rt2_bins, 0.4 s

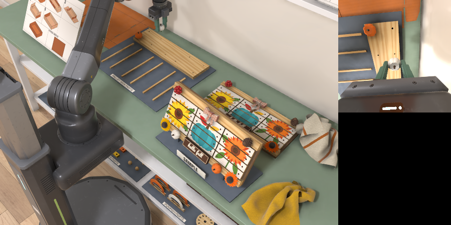R 739 224 100, 0 -1 -100, 100 -5 0, 36. Base. Camera -407 -930 1229, 49 48 -73, 68 -73 -2

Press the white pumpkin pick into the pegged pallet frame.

0 106 76 142 128 128 128 193 128 128 128
